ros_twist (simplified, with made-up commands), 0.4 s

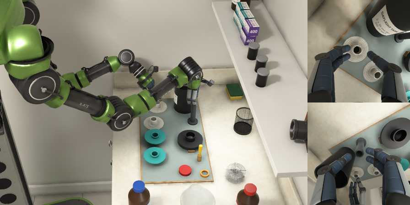R 721 12 147, 9 3 -100, -62 -78 -8, 33, tips 0 -26 145, 12 25 147, -12 25 147. L 594 162 76, 41 -4 -91, 32 -93 19, 39, tips 0 29 146, 12 -28 146, -12 -28 146. Base. Camera 104 -1242 1304, 25 72 -65, 95 -32 1

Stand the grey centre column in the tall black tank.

right_twist: {linear: {x: 0.003, y: 0.002, z: -0.032}, angular: {x: -0.03, y: 0.09, z: 0.00}}
right_gripper: {position: 0.034}
right_thumb: {thumb_x: 0.000, thumb_y: 0.000, thumb_z: 0.000}
right_index: {index_x: 0.000, index_y: 0.000, index_z: 0.000}
right_middle: {middle_x: 0.000, middle_y: 0.000, middle_z: 0.000}
left_twist: {linear: {x: 0.000, y: 0.000, z: 0.000}, angular: {x: 0.00, y: 0.00, z: 0.00}}
left_gripper: {position: 0.040}
left_thumb: {thumb_x: 0.000, thumb_y: 0.000, thumb_z: 0.000}
left_index: {index_x: 0.000, index_y: 0.000, index_z: 0.000}
left_middle: {middle_x: 0.000, middle_y: 0.000, middle_z: 0.000}
cmd_vel: {linear: {x: 0.000, y: 0.000}, angular: {z: 0.000}}
